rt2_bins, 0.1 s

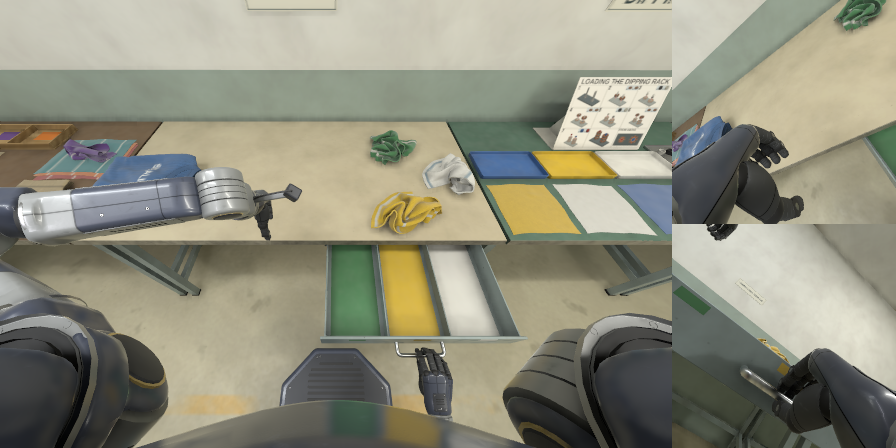R 175 -249 718, 84 -1 -53, 54 2 84, 2, tips 15 38 124, 21 55 125, 4 55 125, -13 57 122, -28 53 109. L 434 175 1022, -9 -1 -100, -98 -18 9, 52, tips 15 -13 125, 21 -81 125, 4 -80 125, -13 -81 122, -28 -82 109. Base. Head 0 54. Camera 105 1 1489, 58 0 -81, 0 -100 0

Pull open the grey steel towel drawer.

0 126 128 127 128 128 128 255 128 128 128 128 128 128 128 128 128 128 128 128 128 128 128 128 128 128 128 128 128 117 128 128 128 128 128 128 128 128 128 128 128 128 128 128 128 128 128 128 128 128
